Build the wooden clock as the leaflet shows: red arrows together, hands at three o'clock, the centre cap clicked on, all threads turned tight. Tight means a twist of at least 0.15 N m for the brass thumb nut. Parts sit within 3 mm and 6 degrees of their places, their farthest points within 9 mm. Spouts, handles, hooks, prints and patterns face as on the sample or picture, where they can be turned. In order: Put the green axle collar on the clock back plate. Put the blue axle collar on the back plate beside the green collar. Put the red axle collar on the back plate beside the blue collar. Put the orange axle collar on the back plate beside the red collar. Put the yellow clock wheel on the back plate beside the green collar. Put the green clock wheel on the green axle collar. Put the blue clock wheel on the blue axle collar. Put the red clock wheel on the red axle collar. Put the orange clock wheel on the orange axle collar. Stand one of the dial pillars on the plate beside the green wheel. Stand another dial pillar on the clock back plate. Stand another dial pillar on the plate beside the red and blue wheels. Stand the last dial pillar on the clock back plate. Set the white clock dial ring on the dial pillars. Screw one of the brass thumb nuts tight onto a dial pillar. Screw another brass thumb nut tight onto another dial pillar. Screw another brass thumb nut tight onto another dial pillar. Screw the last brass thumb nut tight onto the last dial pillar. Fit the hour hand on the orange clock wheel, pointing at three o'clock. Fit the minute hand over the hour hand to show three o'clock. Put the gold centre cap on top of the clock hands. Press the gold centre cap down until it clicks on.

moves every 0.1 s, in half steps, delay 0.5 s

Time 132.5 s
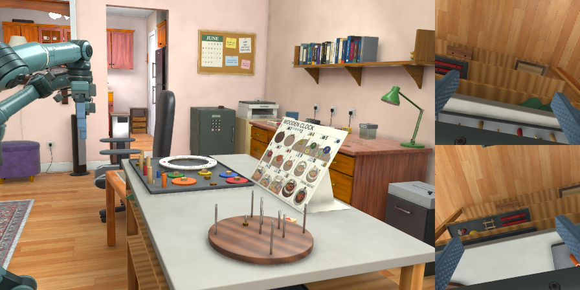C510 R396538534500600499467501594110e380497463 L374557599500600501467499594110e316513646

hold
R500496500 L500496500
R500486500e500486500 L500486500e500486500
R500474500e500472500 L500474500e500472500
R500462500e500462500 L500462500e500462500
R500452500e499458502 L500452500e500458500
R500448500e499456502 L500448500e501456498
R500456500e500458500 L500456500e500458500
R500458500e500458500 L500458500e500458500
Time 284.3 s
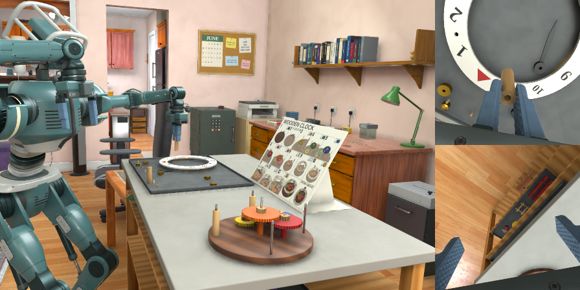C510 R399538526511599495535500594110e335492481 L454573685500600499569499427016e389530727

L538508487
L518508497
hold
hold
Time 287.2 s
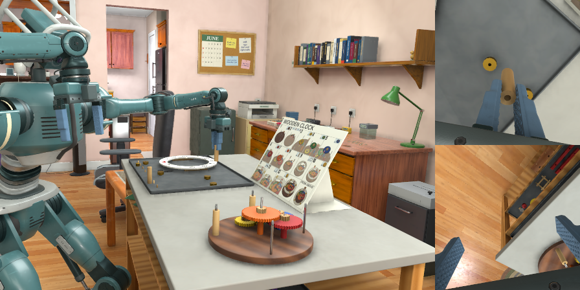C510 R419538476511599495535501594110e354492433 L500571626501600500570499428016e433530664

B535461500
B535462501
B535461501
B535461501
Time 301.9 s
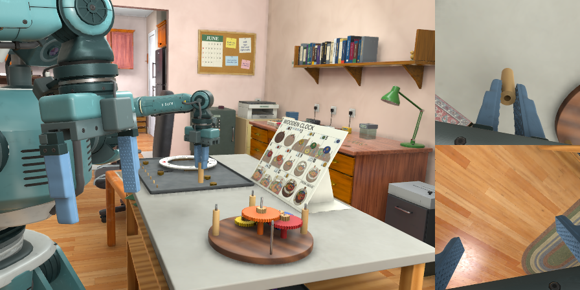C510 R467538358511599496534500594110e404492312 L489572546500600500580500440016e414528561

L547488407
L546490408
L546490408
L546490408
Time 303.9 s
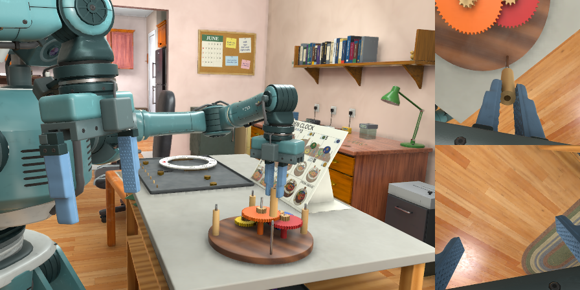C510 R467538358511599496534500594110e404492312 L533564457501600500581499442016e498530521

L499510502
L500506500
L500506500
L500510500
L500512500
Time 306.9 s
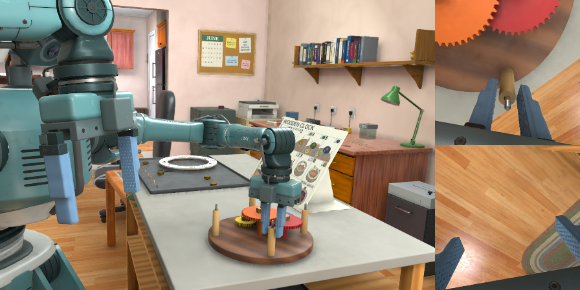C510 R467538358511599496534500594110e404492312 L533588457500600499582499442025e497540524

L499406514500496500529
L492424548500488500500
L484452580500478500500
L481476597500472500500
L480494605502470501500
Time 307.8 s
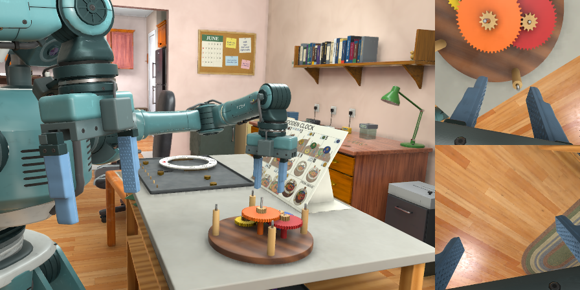C510 R467538358511599496534500594110e404492312 L530564470501600498588499453052e493530530

L477516602500470500500
L473516604502470501500
L470516604503470500500
L467516602503470500500
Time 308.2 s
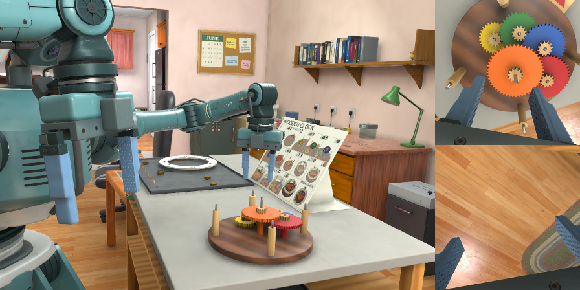C510 R467538358511599496534500594110e404492312 L526565493500600499597500474054e479531545

L464516599500470500500
L461516600500470500500e425498519
L457516599502470501500
L455516595502470501500
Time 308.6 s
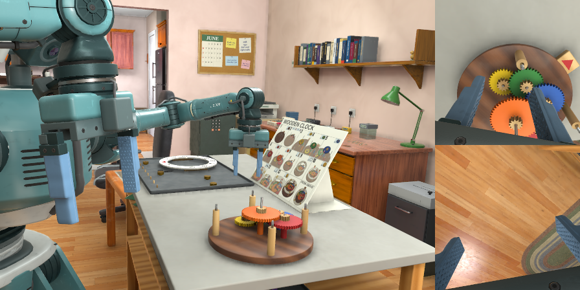C510 R467538358511599496534500594110e404492312 L521568516500600499600500497054e462530556

L452516592500472500500
L449516592501472498500
L446516593503470500500e442500499
L444516591502470501500e448504497
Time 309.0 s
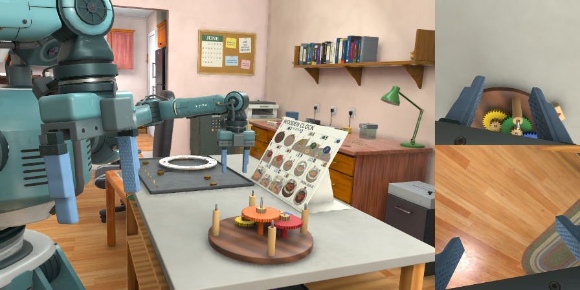C510 R467538358511599496534500594110e404492312 L512572538500600499598500520054e444529562

L441518589500470500500e450502495
L441518589500470500500
L443518587500470500500
L443522587502472501500
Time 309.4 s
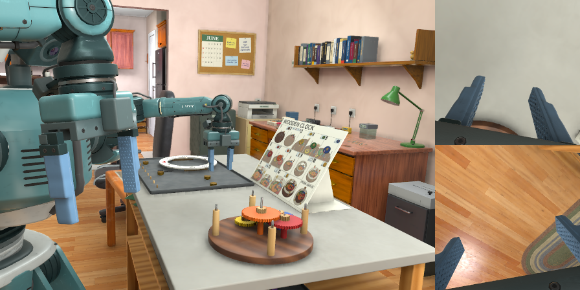C510 R467538358511599496534500594110e404492312 L502576559501600499591500541054e428527563

L444528583503472500500e474504494
L449532577503474500500e484514497
L463532555502482501500
L479530532500490500500
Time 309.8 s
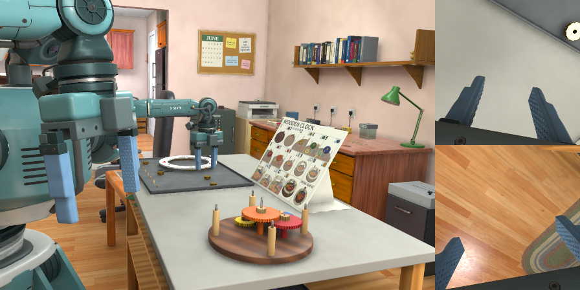C510 R467538358511599496534500594110e404492312 L489580579501600499579500561054e417528562

L490518512
hold
L500500500
hold
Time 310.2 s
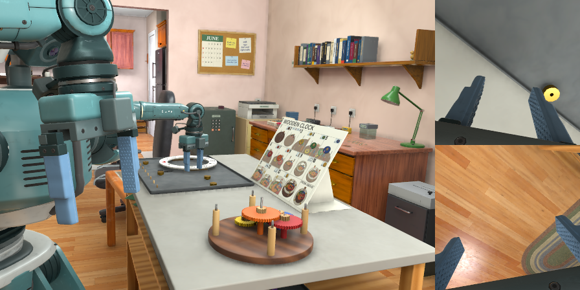C510 R467538358511599496534500594110e404492312 L478586596500600499565500576054e412529561

hold
B498502500
B493507500
B488512499
B483517499
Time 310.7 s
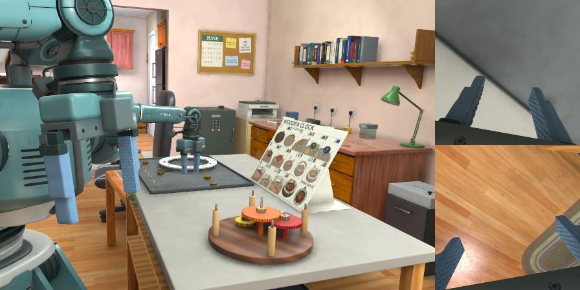C510 R467538358511599496534500594110e404492312 L476590599501600499563500578054e411530561

B479522499
B476526499
B473529498
B470531498
B468533498
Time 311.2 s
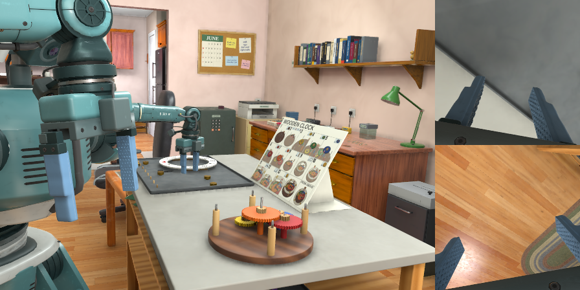C510 R465538361511599496534500594110e402492315 L475590602501600500563500578054e410530564

B467535498
B465536498
B465536499
B466536499
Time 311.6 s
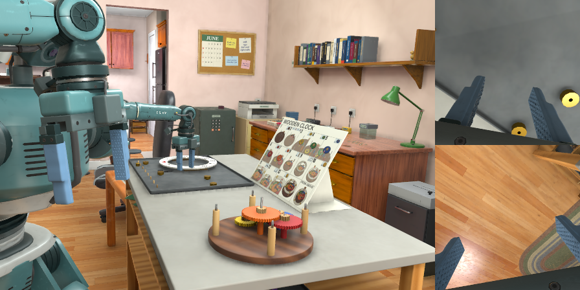C510 R459538375511599496534500594110e395492329 L469590616501600499564500577054e404530578

B467534498
B469532498
B472530498
B475526499
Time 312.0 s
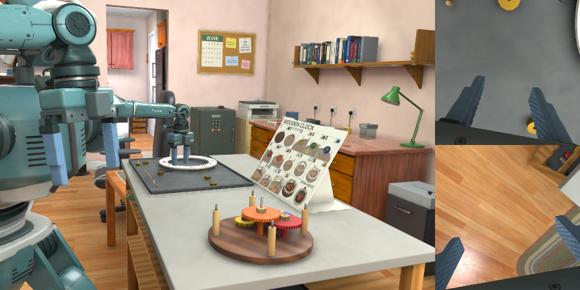C510 R450538394511599495535500594110e386492349 L462590635500600499564500577054e397530597

B478523499
B482518499
B487514499
B492509499
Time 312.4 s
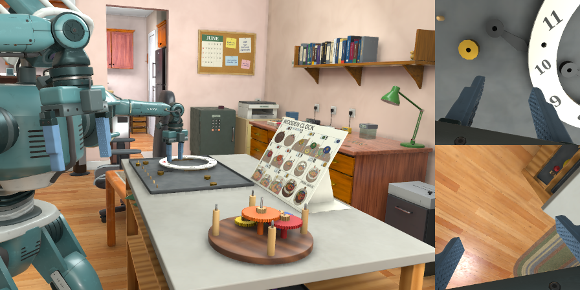C510 R441538413511599495535500594110e377492368 L454590654501600499564500577054e389530617

B496504500
hold
hold
hold
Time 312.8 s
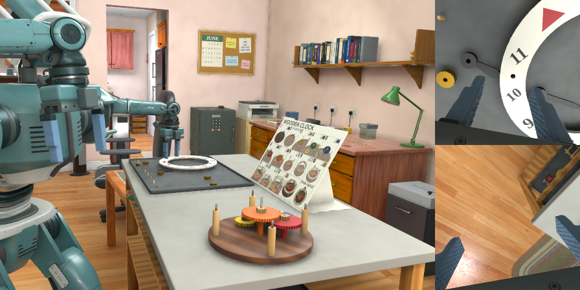C510 R435538426511599495536501593110e371492381 L449590667501600499565500576054e384530630

hold
hold
hold
L497522500
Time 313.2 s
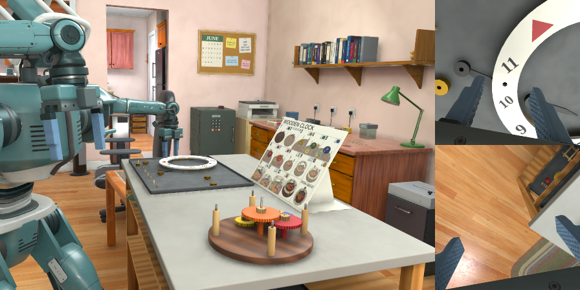C510 R434538429511599495536501593110e370492385 L448590670501600499565500576054e382530633

L497544500500498500500
L499552502
L500548500
L500538500
L500526500
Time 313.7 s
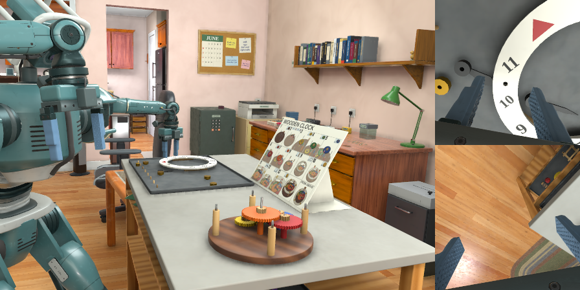C510 R434538429511599495536500593110e370492384 L448590670501600499565500576054e382530633

L500512500
hold
L500500500
L500500500500500500460
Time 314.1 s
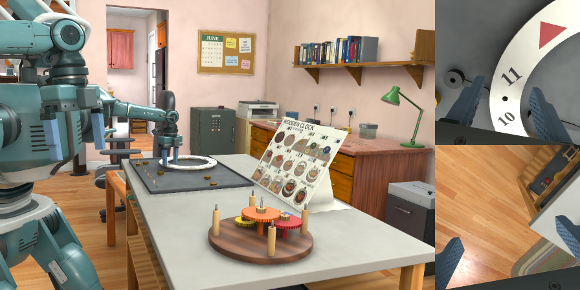C510 R434538429511599495536500593110e370492384 L448600670501600499564500577054e383532633

L500500500500500500460
L500500500500500500460
L500500500500500500460
hold
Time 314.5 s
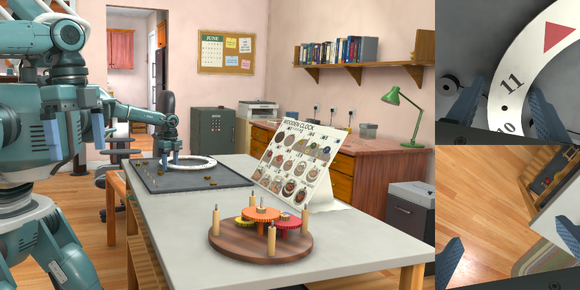C510 R434538429511599495536500593110e370492384 L448603670501600499564500577054e384533633

hold
hold
hold
L506476489500506500500e496498499
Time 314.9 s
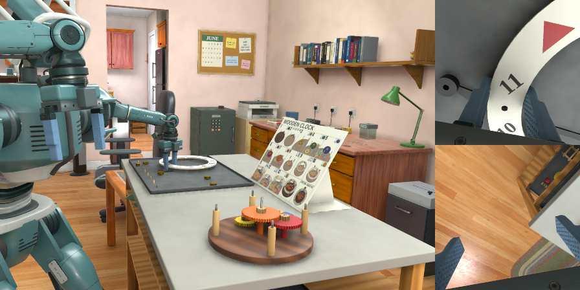C510 R434538429511599495536500593110e370492384 L448603670501600499564500577037e384533633

L513452474500512500500e493494499
L526454452501522498500e494490501
L537466432501532498500e500494503
L544474423500536500500
L546478421500536500500
L544480420500536500500
L544480420498538499500
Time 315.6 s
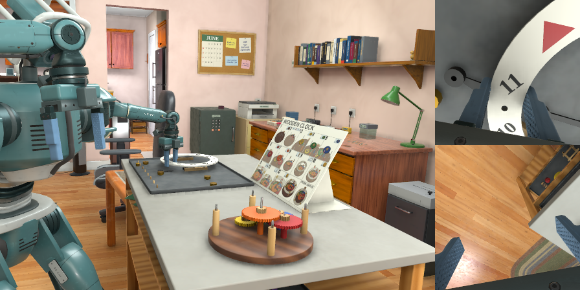C510 R434538429511599495536501593110e370492384 L449598667501600499567500574037e383532633

L546482421498536499500e532506505
L546482421500536500500
L546482421501536498500
L543482421500536497500
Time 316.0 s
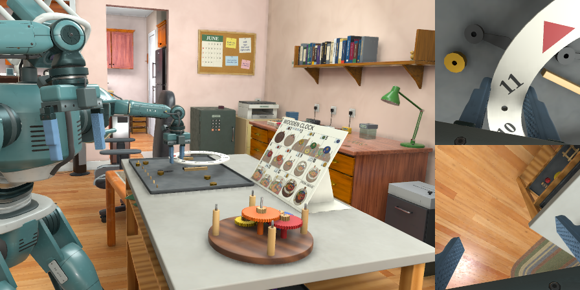C510 R434538429511599495536501593110e370492384 L458592651500600500584500554037e385530634

L544482420498536499500
L544482420498536499500
L545482418500538500500
L544484420500536500500
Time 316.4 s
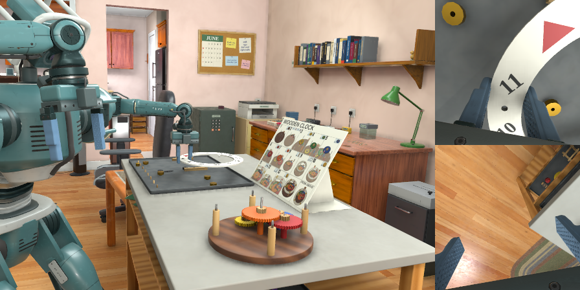C510 R434538429511599495536501593110e370492384 L467588633500600499596500528037e392530635

L544484420500536497500
L544482420500536497500
L544482420498538499500
L544484420498536499500
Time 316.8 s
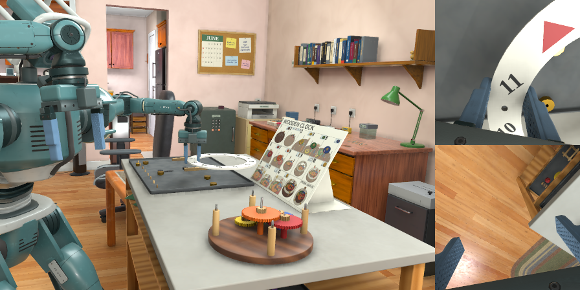C510 R434538429511599495536501593110e370492384 L476584616500600499600500500037e403529635

L544484420498536499500
L543484421498536499500
L544484420498536499500
Re500500500 L544486420501536498500e572496455
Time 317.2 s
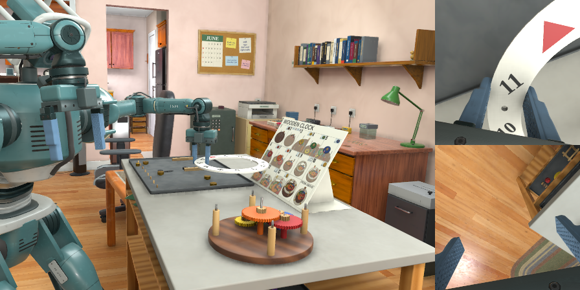C510 R434538429511599495536501593110e370492384 L486580598501600500596499472037e419530632

L544486417500538497500e570494451
L542486419498538499500e563492448
L543488421498536499500
L544488420498536499500
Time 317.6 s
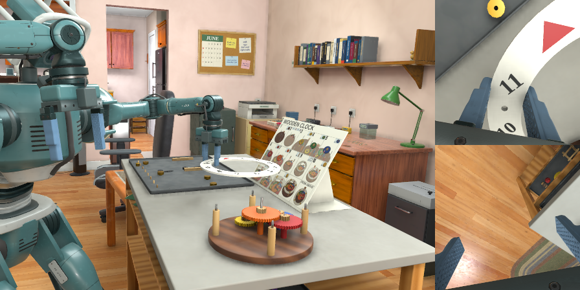C510 R434538429511599495536501593110e370492384 L495577580500600499584499446037e435531626

L542490419498536499500
L541492420500536497500
L543494421500536497500
L544496420498536499500
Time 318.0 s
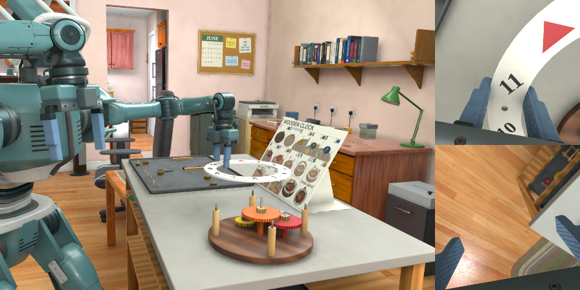C510 R434538429511599495536501593110e370492384 L504574563500600500565500424037e451530615

L542500419498536499500
L541504420498536499500
L541512423498536499500
L538522430498532499500
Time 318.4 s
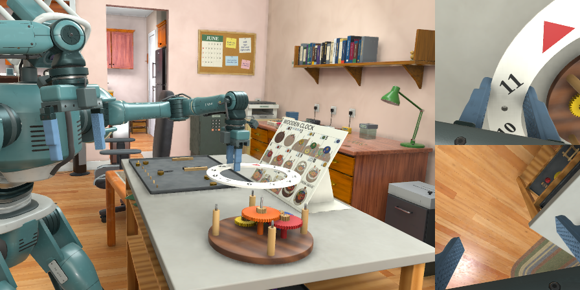C510 R434538429511599495536501593110e370492384 L514571545500600500542500409037e464529600

L526530452498522499500
L514532473498514499500
L506520489
hold
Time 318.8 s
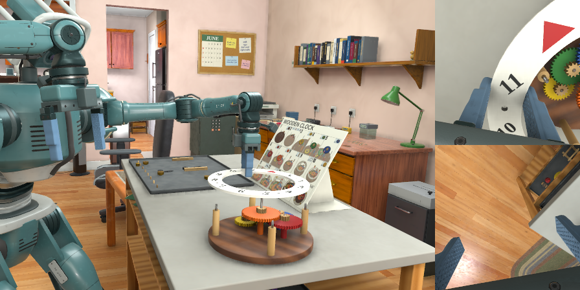C510 R434538429511599495536501593110e370492384 L523571527500600500515500401037e473528582

L500500500
hold
hold
L502504501
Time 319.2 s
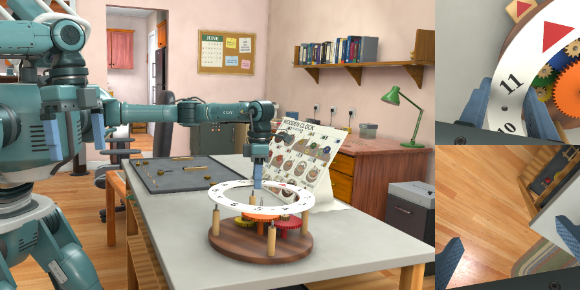C510 R434538429511599495536500593110e370492384 L529577516501600500496500400037e476530569

L502508501
L502510501
L502510501
L502510501
L500510500
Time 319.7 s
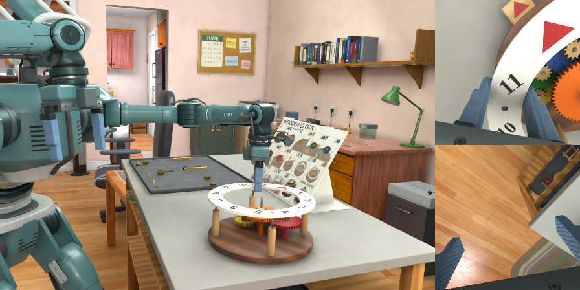C510 R434538429511599495536500593110e370492384 L530578515501600499496500400037e476531568

L500510500
L500510500
L500510500
L500512500
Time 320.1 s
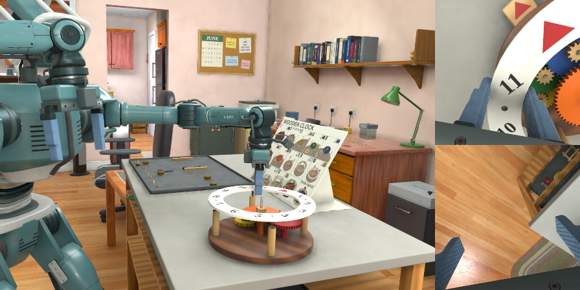C510 R434538429511599495536500593110e370492384 L530581516501600500496500400037e476532568

L500510500
L501510498
L501508498
hold
